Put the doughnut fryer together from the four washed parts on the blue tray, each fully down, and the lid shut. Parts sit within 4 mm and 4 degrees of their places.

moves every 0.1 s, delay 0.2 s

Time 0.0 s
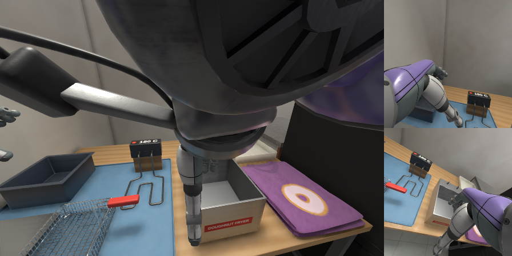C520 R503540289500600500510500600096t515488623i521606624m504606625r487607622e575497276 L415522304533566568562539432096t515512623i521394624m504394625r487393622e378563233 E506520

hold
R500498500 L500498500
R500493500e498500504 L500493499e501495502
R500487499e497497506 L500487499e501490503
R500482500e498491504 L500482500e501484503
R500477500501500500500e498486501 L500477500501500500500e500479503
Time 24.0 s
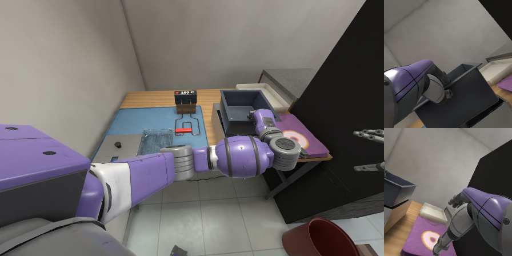C545 R641590312487574566511435575096t515488623i521606624m504606625r487607622e601585207 L568591351502574567494567426000t515457622i523443625m505445626r487445623e490583299 E526545

L501498500499498500500e503493505
L501497500499498500500e504493504
Le502494504
L500497500501499499500
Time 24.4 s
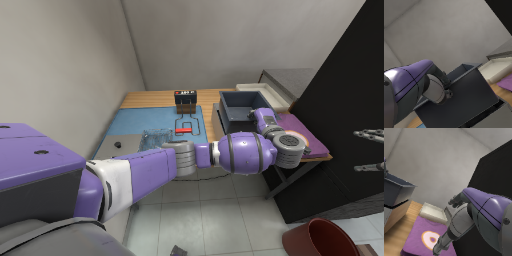C545 R641590312487574566511435575096t515488623i521606624m504606625r487607622e601585207 L568591351500577564497564423000t515457622i523443625m505446626r487445623e492580301 E526545

hold
hold
hold
L500501499e500496503
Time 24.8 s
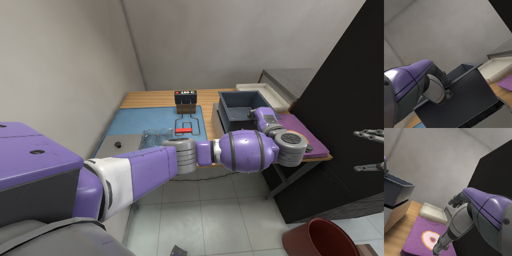C545 R641590312487574566511435575096t515488623i521606624m504606625r487607622e601585207 L568591351501577563498563423000t515457622i523443625m505446626r487445623e492579301 E526545

L500503499e500495505
L499505500
L500507500
L500508500
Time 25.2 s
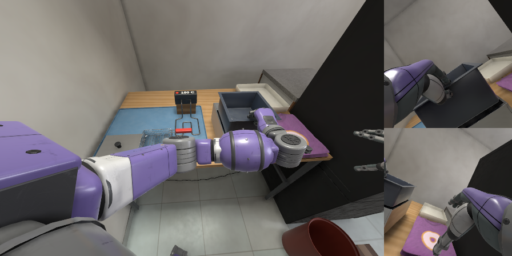C545 R641590312487574566511435575096t515488623i521606624m504606625r487607622e601585207 L568592351501577563498563423000t515457622i523443625m505446626r487445623e492578302 E526545

L500509499
L500507499e500500500
L500504499e501497502
Le501497502
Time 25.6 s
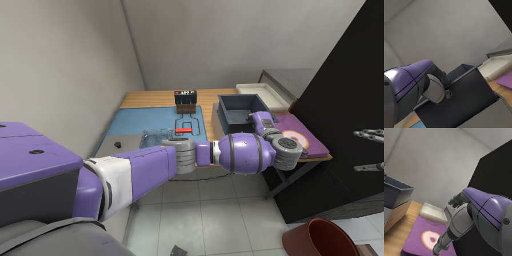C545 R641590312487574566511435575096t515488623i521606624m504606625r487607622e601585207 L568596351501577563498563423000t515457622i523443625m505446626r487446623e492579302 E526545

hold
hold
hold
hold
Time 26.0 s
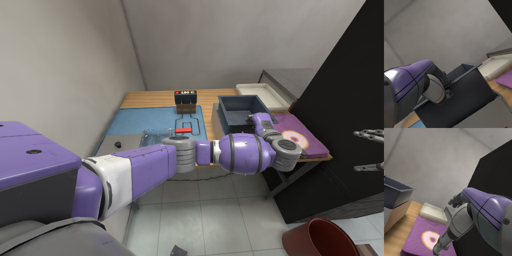C545 R641590312487574566511435575096t515488623i521606624m504606625r487607622e601585207 L568597351501577563498563423000t515457622i523443625m505446626r487445623e492578302 E526545

hold
L499498500
hold
hold
hold
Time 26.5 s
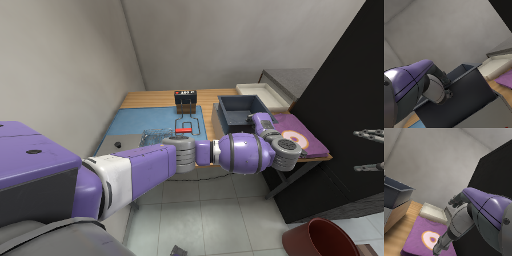C545 R641590312487574566511435575096t515488623i521606624m504606625r487607622e601585207 L568597351501577563498563423000t515457622i523443625m505446626r487445623e491578302 E526545

L500502499t504465479i496525488
L500506499
L500512499
L500517500e502501498
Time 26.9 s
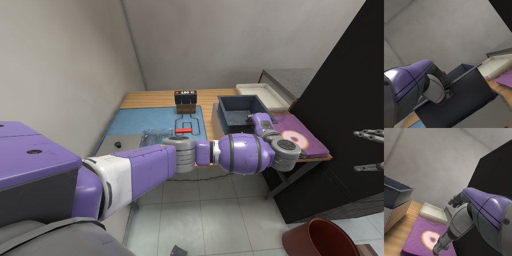C545 R641590312487574566511435575096t515488623i521606624m504606625r487607622e601585207 L568598351501577563498563423000t515457622i522443625m505446626r487446623e491579302 E526545

L500520499501499500500e503497501
L500520499e504496501
L500516499e503498500
L500511500e502498500
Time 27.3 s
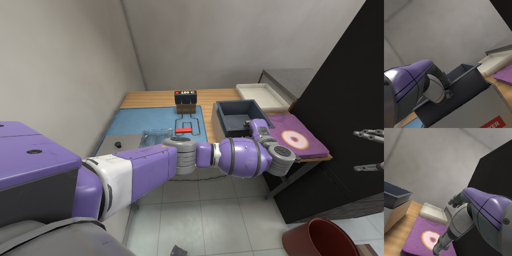C545 R641590312487574566511435575096t515488623i521606624m504606625r487607622e601585207 L568607351500578563499563422000t515457622i522443625m505446626r487446623e492578302 E526545

L500506500e502497501
L500503499e502497502
L500500499
L500499499502500501500
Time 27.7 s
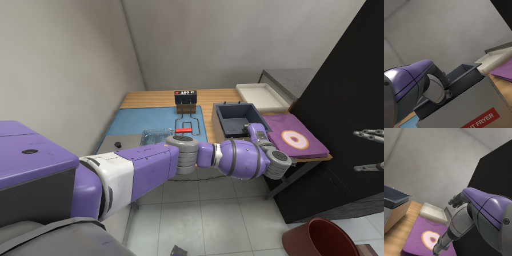C545 R641590312487574566511435575096t515488623i521606624m504606625r487607622e601585207 L568611351500578563499563422000t515457622i522443625m505446626r487446623e493577302 E526545

L500498500
hold
L499500500500500500500t503472485i498519492m500510495r501507497
Lt501490496i499507498m500503498r500502499
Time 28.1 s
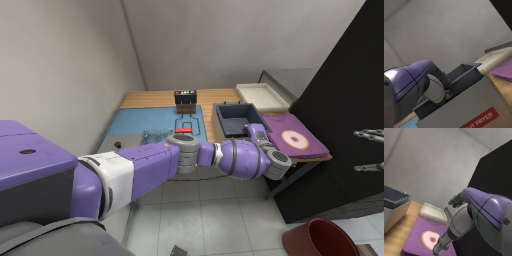C545 R641589312487574566511435575096t515488623i521606624m504606625r487607622e601585207 L568611351500577563499563423000t515457622i522443625m505446626r487446623e493577302 E526545

Lt500501500i500499500m500499500r500499500
Lt500501500m500499500r500499500
L501498498t500501499i500500499m500499499r501499499
Lt500501499i500499499m500498499r501499499
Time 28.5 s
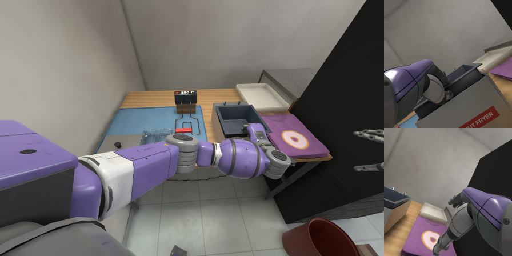C545 R641590312487574566511435575096t515488623i521606624m504606625r487607622e601584207 L568611352500578563499563422003t515459623i522440626m505443627r486443624e493577302 E526545

Lt500504500i500495500m500494499r500494500
Lt500510501i499491500m500490499r500490499
Lt501511501i499494500m499492499r500491498
Lt501512502i499499500m499496500r501496498
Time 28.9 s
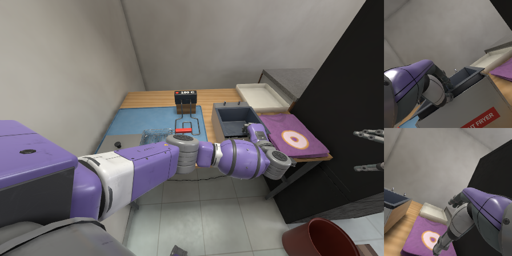C545 R641590312487574566511435575096t515488623i521606624m504606625r487607622e601585207 L568611351500577563499563423013t514464623i522435625m505437626r487438623e493577302 E526545

Lt501511502m499500500
L500501499t501512502r500501500
L499499499t500502501m500501500
L499499498t500497500m500501500
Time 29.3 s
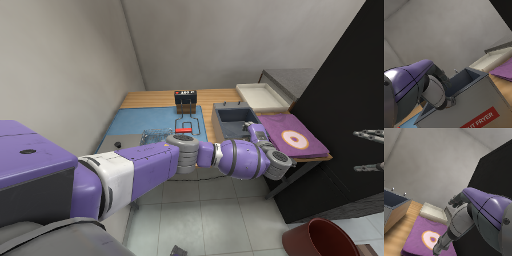C545 R641590312487574566511435575096t515488623i521606624m504606625r487607622e601585207 L568611351500577563499563423028t516476625i521434625m504434625r488433622e493577302 E526545

L500500497t499494500
L500500497
L500500496
L500498496
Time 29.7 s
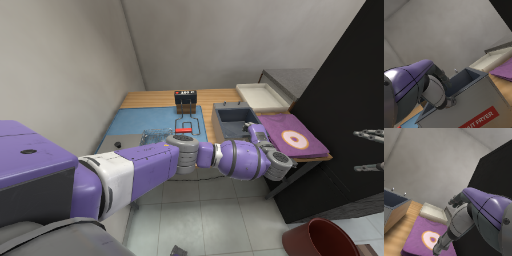C545 R641590312487574566511435575096t515488623i521606624m504606625r487607622e601585207 L568611350500577563499563423023t515473625i521434625m504435625r487434622e493577302 E526545

L500495495
L500489495
L500483495
L498478496499500500500
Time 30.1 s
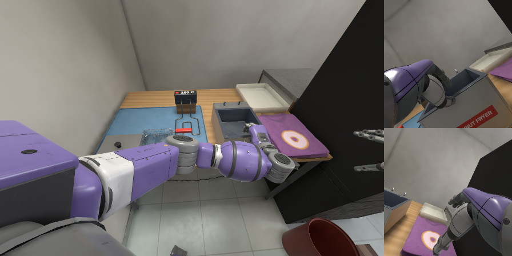C545 R641590312487574566511435575096t515488623i521606624m504606625r487607622e601585207 L568608348500577563499563423022t515472625i521434625m504435625r487434622e493577302 E526545

L495475499497499501500
L487476506494498503500e492488514
L479482514489497505500
L468489524484497505500
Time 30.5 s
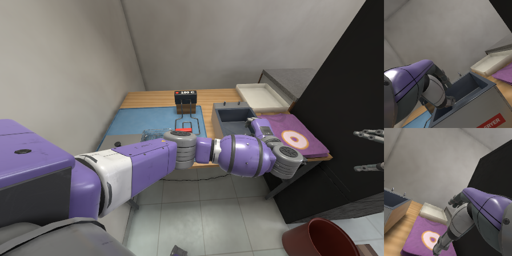C545 R641590312487574566511435575096t515488623i521606624m504606625r487607622e601585207 L565598348498580559498559420022t515472625i521434625m504435625r487434622e490574307 E526545

L460493531480497505500
L454496535479497503500e465490520
L452497536479497500500e462490518
L450498537480497496500e459492514
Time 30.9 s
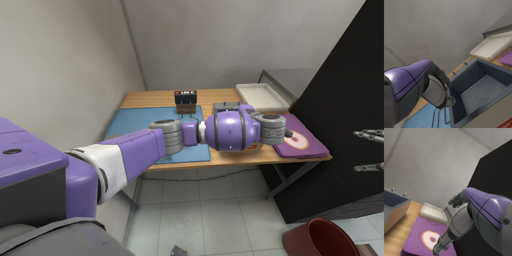C545 R641590312487574566511435575096t515488623i521606624m504606625r487607622e601585207 L549595359490593535499535406022t515472625i521434625m504435625r487434622e478570315 E526545

L450498536482497493500e458494510
L450499535484497490500e457496507
L449501534486497488500e457497503
L449500534490497486500e457498499
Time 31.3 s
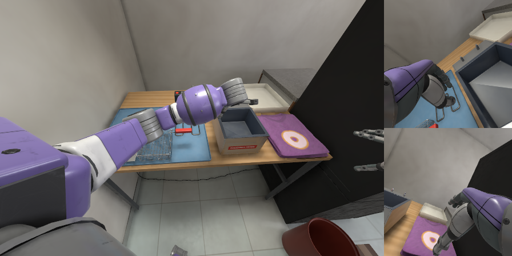C545 R641590312487574566511435575096t515488623i521606624m504606625r487607622e601585207 L527595374499600507505507400022t515472625i521434625m504435625r487434622e460567319 E526545

L449499534493496484500e458498496
L448503533495495482500
L447502534498494481500
L448502533501493481500
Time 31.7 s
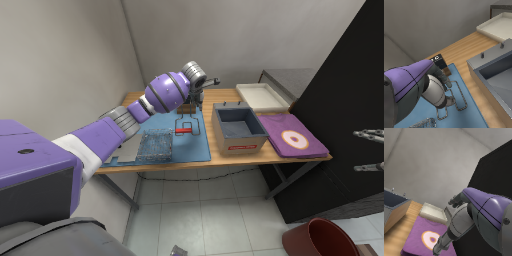C545 R641590312487574566511435575096t515488623i521606624m504606625r487607622e601585207 L505595388523597495511492401022t515472625i521434625m504435625r487434622e441567318 E526545

L447502532504492480500
L449503530506491481500
L449503530508490482500
L456503526509490484500
